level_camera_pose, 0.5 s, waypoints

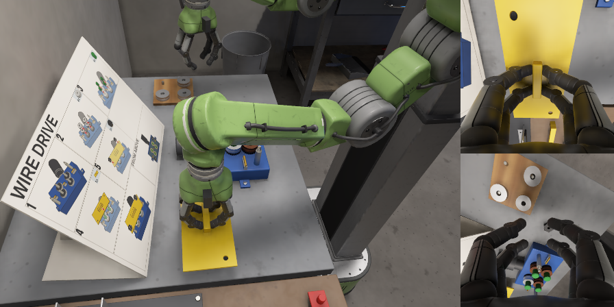R -58 495 791, 0 100 0, 85 0 53, 30, tips 19 -23 147, 18 23 146, -18 23 146, -18 -23 146. L -16 573 352, 1 100 1, 99 -1 12, 7, tips 18 11 146, 18 -12 146, -18 -12 146, -18 12 146. Base. Camera 635, 4 74 67, 100 -6 0
R485624448500600500585500553030t500500500i500500500m500500500r500500500 L496643338501600501599499512007t500500500i500500500m500500500r500500500 B500500500

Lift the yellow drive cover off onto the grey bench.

R486624448500600500585500553030 L496654338500600500599500512000t500469481i500543469m500541470r500459470
